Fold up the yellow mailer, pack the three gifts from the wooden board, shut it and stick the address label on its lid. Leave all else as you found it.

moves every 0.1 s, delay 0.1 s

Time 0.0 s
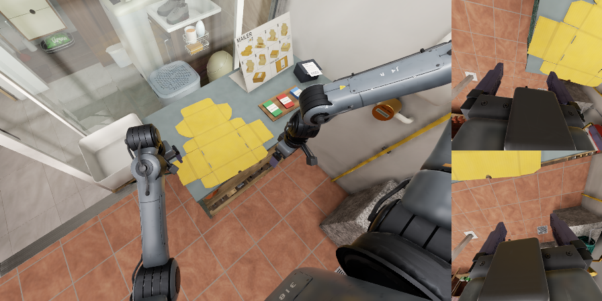C563 R550660322500600500580500560094e605542314 L440658311500600500580500560094e452634227

hold
R500498500 L500498500
R500494500e500494500 L500494500e500494500
R500489500e499488501 L500489500e500488500
R500484501e499483501 L500484501e500483500
R500479500e501480499 L500479500e500480501
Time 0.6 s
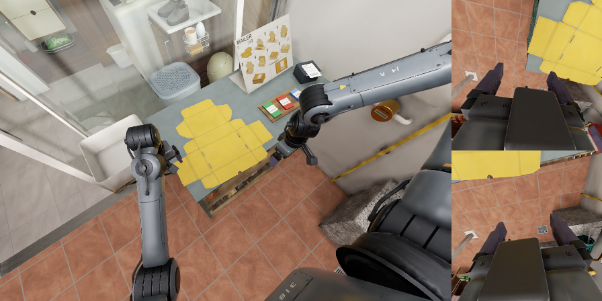C563 R550660322500600500580500560094e605541314 L440658311500600500580500560094e452634227

R500474500e502478498 L500474500e500478502
R500475500e502478498 L500475500e500478501
R500479500e500479500 L500479500e500479500
R500480500e500479500 L500479500e500479500
R500479500e500479500 L500479500e500479500
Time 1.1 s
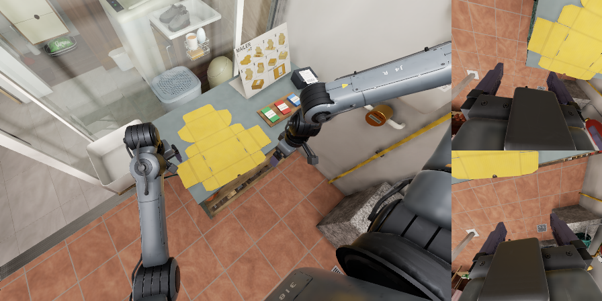C563 R550659322500600500580500560094e606542314 L440656311500600500580500560094e452635227

R500479500e500479500 L500479500e500479500
R500479500e500479500 L500479500e500479500
R500479500e500479500 L500479500e500479500
R500480500e500479500 L500480500e500479500
R500480500e500479500 L500480500e500480500
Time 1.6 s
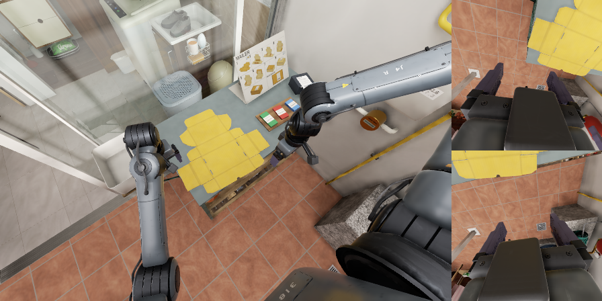C563 R550659322500600500580500560094e606541314 L440656311500600500580500560094e452634227

R500481500e500480500 L500481500e500480500
R500480500e500480500 L500480500e500480500
R500480500e500480500 L500480500e500480500
R500481500e500480500 L500481500e500480500
R500481500e500480500 L500481500e500480500
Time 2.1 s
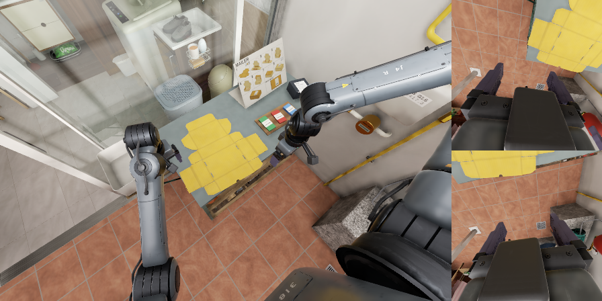C563 R550659322500600500580500560094e606542314 L440656311500600500580500560094e452635227

R500482500e499481501 L500482500e500481499
R500486500e498483502 L500486500e500482498
R500491500e498488502 L500491500e500487498
hold
hold
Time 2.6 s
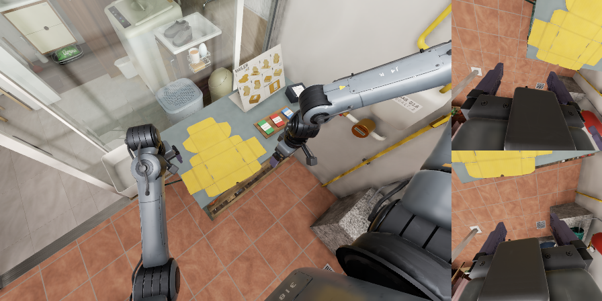C563 R550661322500600500580500560094e605542314 L440658311500600500580500560094e452635227

hold
R500499500
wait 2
L498500500501500501500
L494500501502499504500
L489501503503497509500
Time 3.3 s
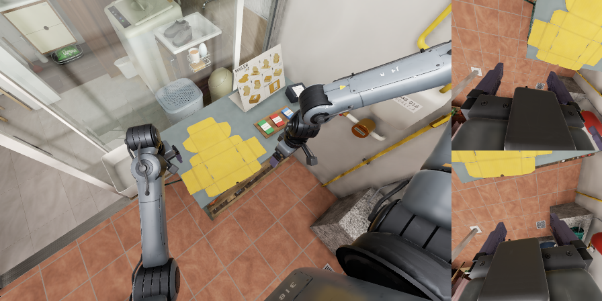C563 R550660322500600500580500560094e605542314 L440658311499600501580500560094e452634226

L484500505506497512500
L481501506508497515500e483504488
L481502505510497517500e480505485
L483504505513498517500e474505481
L487507504514500516500e469504478
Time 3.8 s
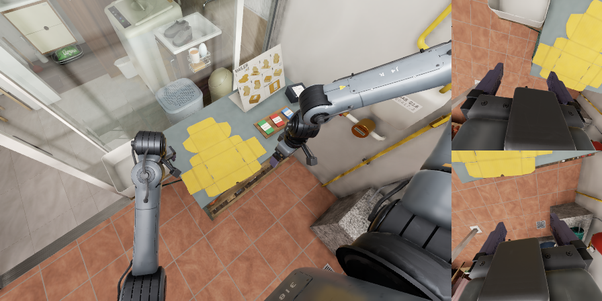C563 R550661322500600500580500560094e605542314 L431659314475596513575511565094e443636221

L493512501514503514500e467502475
L501519495514505511500e465501471
L508529486513508507500e465499468
L515539476509510503500e465497466
L519547463505510498500e466494463
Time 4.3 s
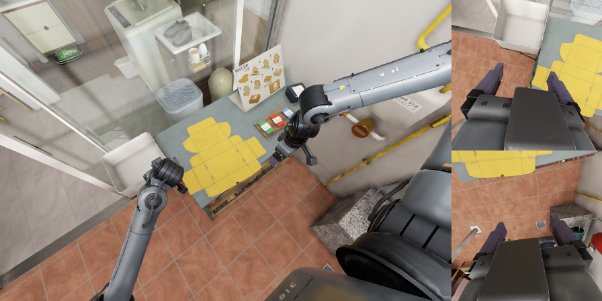C563 R550660322500600500580500560094e605542314 L429668312455580539576512564094e424637207

L523555448501510493500e468491461
L523560433496508489500e470489461
L521560420491506486500e474487461
L519556409487503485500e477486461
L517549403484500485500e480485464
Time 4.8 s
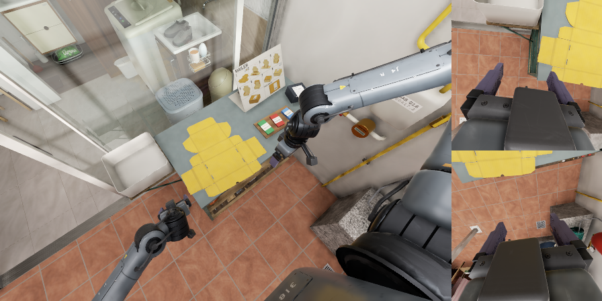C563 R550660322500600500580500560094e605542314 L439695285470584545586503552094e405631186

L514540401483498486500e483484467
L511529405482496488500e486485471
L509520414483495490500e490487476
L508512428485495492500e492488481
L505507443487496494500e494490486
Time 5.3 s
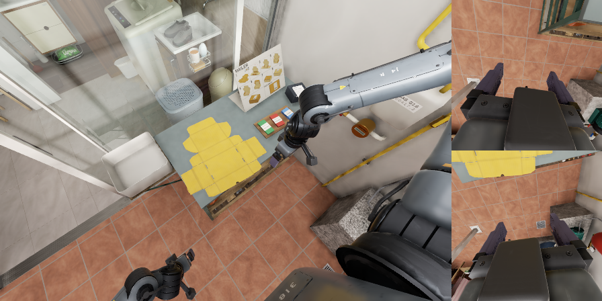C563 R550660322500600500580500560094e605542314 L447718228494599514583497555094e396622168

L503503462491497496500e496494491
L502501481495498498500e498498496
hold
L500500501
hold
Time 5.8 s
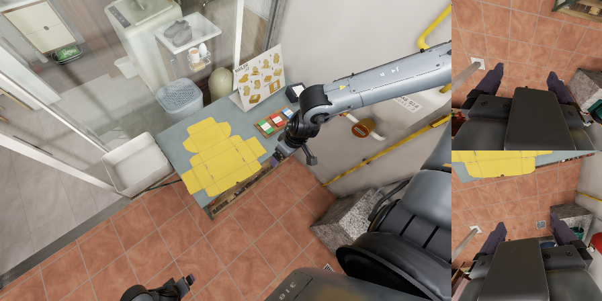C563 R550660322500600500580500560094e605542314 L449720209500600500580500560094e394619164

hold
hold
R501501501
R503503502501501500500 L500500500
R505505503501502501500
R506508504502503501500e514514496
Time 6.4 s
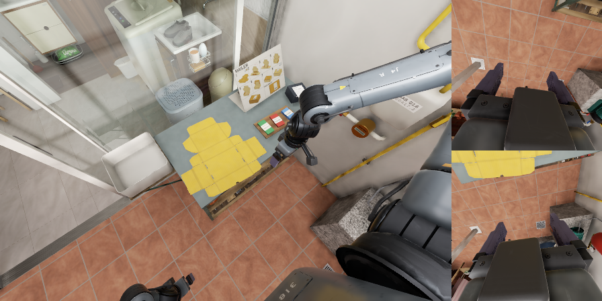C563 R550661322500600500580500560094e606542314 L449720209500600500580500560094e394619164

R508511505503504501500e518520495
R511515504503505502500e520522492
R513518503503505502500e521525490
R513521501503505501500e520530490
R513524498503505500500e519534489
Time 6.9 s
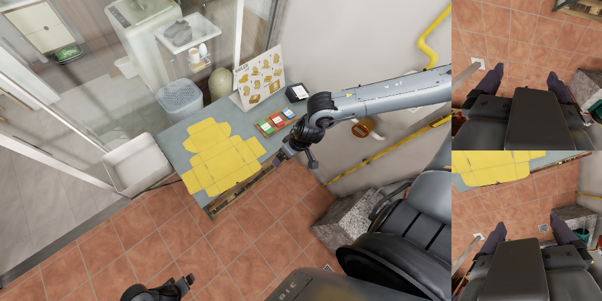C563 R556668325497600505585500553094e615553311 L449720209500600500580500560094e394619164

R513528495502506500500e520539486
R511531490502505500500e519543484
R509534485501504499500e516544482
R505536480500504499500e512549480
R500536476
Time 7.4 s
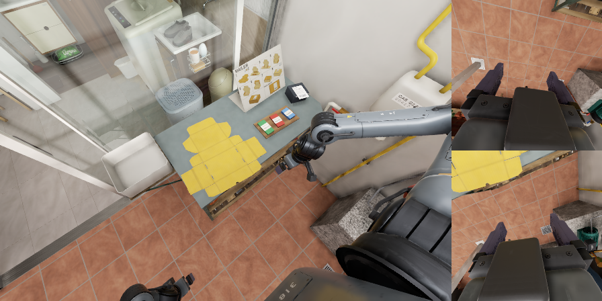C563 R562685320498600509589498545094e625575302 L449720209500600500580500560094e394619164

R497536471499501499500
R491535468499500498500
R485533465498499498500
R481531463497498499500
R478527463498496499500
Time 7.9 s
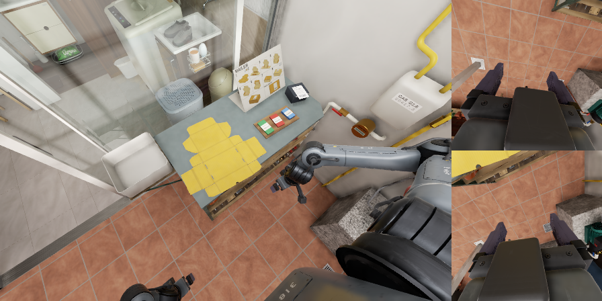C563 R559704304501600506590496543094e626603290 L449720209500600500580500560094e394619164

R475523463498495499500e485542477
R472519464498495500500e483539477
R471515465498495500500e481533480
R472511469498494500500e481528483
R474509472498494501500e482524484
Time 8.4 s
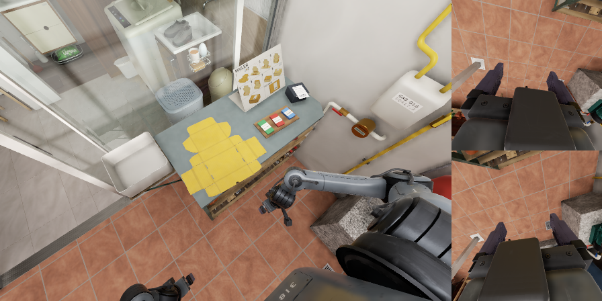C563 R546716286501600503586497550094e617625278 L449720209500600500580500560094e394619164

R477506477499495501500
R480503481499496501500
R484502485499497500500
R490502490500498500500
R494501495
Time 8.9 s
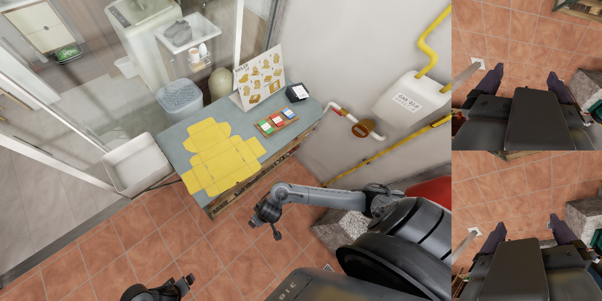C563 R532720271500600500581500559094e608635271 L449720209500600500580500560094e394619164

hold
hold
hold
hold
B505496499
B512490497
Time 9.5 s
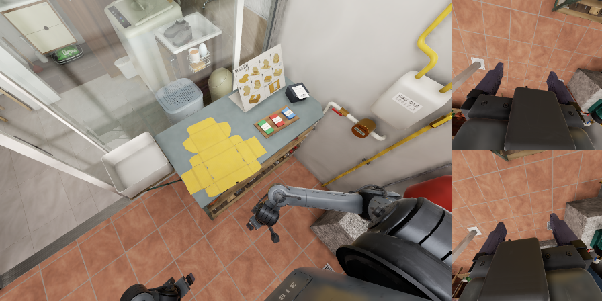C563 R530720270500600500580500560094e607636271 L449720209500600500580500560094e394619164

B520483495
B527477493
B534471491
B539466490
B544462489
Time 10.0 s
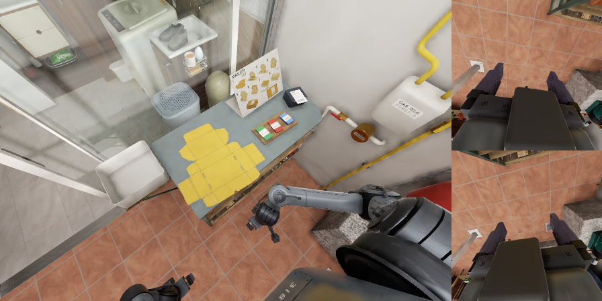C563 R530720270500600500580500560094e607636271 L449720209500600500580500560094e394619164

B547460488
B549458487
B549457487
B549458488
B547460488
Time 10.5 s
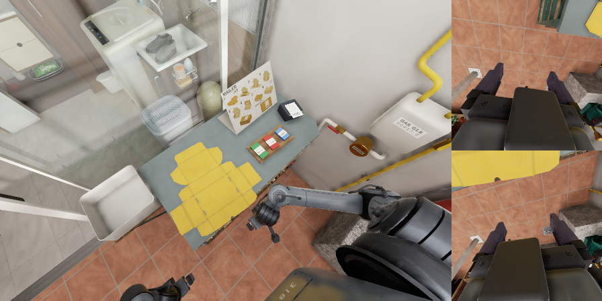C563 R530720270500600500580500560094e607636271 L449720209500600500580500560094e394619164

B544462488
B540466489
B535470491
B529475493
B522481495
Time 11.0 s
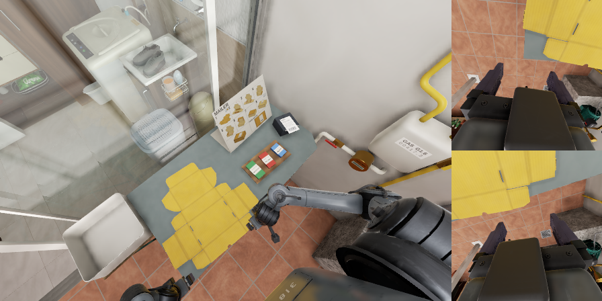C563 R530720270500600500580500560094e607636273 L449720209500600500580500560094e394619167

B515488496
B507494498
R500500498
hold
hold
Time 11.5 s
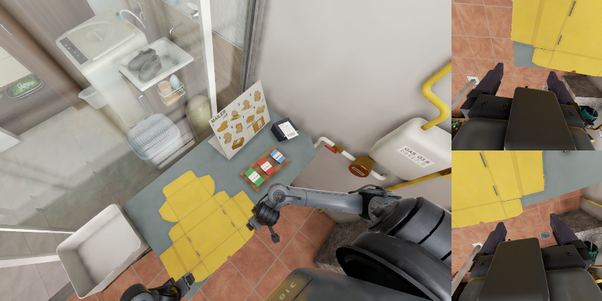C563 R530720270500600500580500560094e607636271 L449720209500600500580500560094e394619164

hold
hold
R500518498500500500469 L501518500500500500469
R501536498500500500460 L502536500500500500460
R503542498500500500460 L504542499500500500460
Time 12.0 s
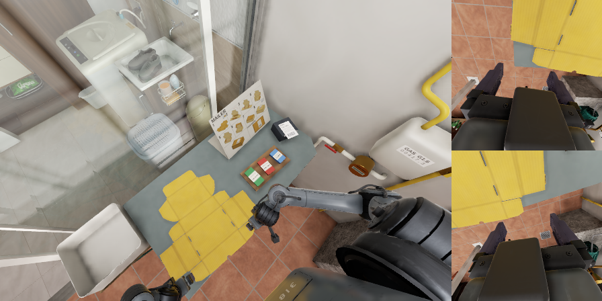C563 R530723270500600500580500560094e607636271 L449723209500600500580500560094e395620164

R501541499500500501460 L503541501501500500460e511514509
R500541498500500501460 L502540500501501500460
R501539499500500501460 L501539500500501500460
R500530499500500500460 L502531500500500500460
R499520499501500500469 L502520502501500500468
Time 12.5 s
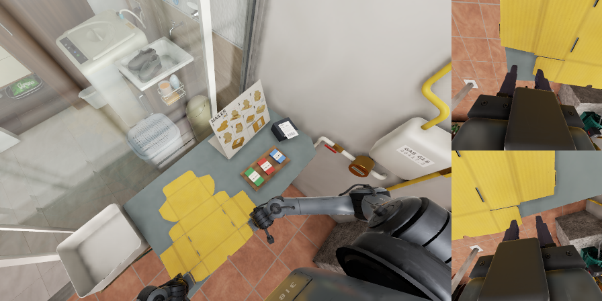C563 R531744269500600500580500560038e602639273 L450744209500600500581500559040e402629169

R498513499 L500512501500500500500
R499508499 L501508500
R500505501 L501505501
R500505500 L500504500
R500505499 L500504500
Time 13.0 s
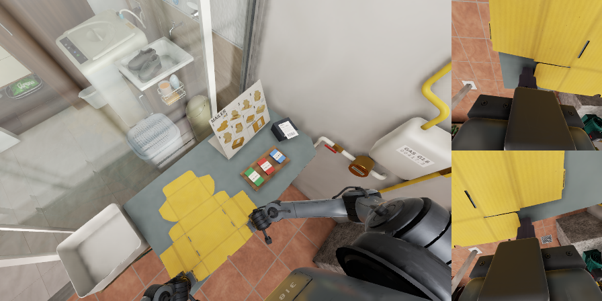C563 R531753268500600500580500560000e599641272 L451753210500600500580500559000e406633171

R499504499 L500504500
R500502500 L500503500
hold
hold
R496500498500501500500e497501502 L504500503e500501505
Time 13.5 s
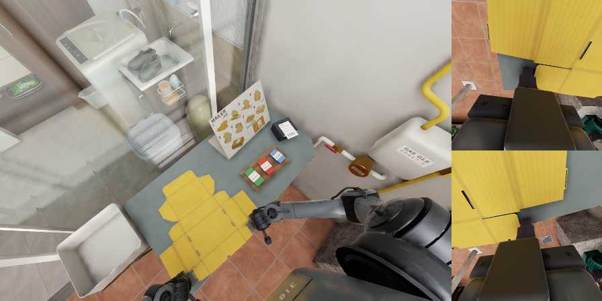C563 R531755268500600500580500560000e598641272 L451755210500600500581500559000e407633171

R492499496 L507499506
R494499496 L507499506
R498498497 L503498502
R497493497 L503493503
R496488498 L504488504
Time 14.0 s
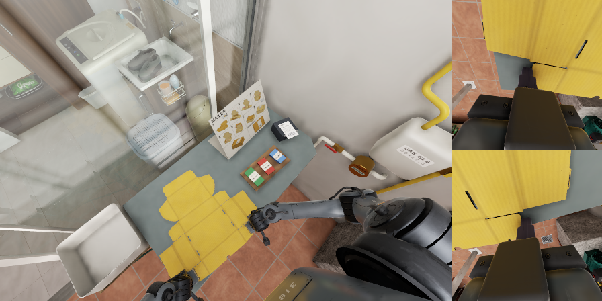C563 R529754267501600501581499559000e597642272 L452754211499600499580501559000e407634173

R494485496 L505486505
R495486496 L505486504
R501493500 L499493500
R508503505 L493502495
R508513506 L492512494
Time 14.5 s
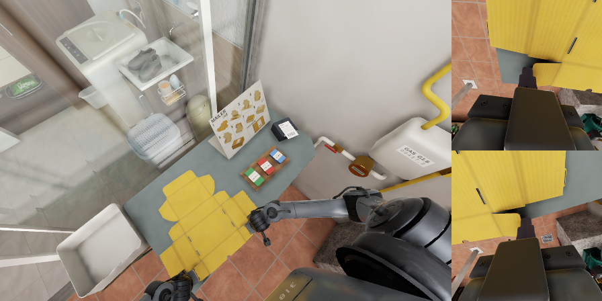C563 R528748267501600501581499559000e600640272 L453749211499600499580501559000e405632171

R503518502 L498518498e505504506
R496513497 L504513503
R493504495 L506504506
R494495495 L505496504
R496490496 L504490503
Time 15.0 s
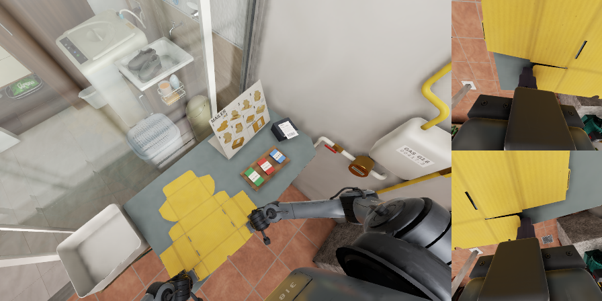C563 R529755268500600500581499559000e597642271 L452755211500600500581501559000e407634173

R495486496 L506486505
R493484495 L507484505
R491483493 L510483507
R488484492 L512483509
R486486490e497503498 L515486511
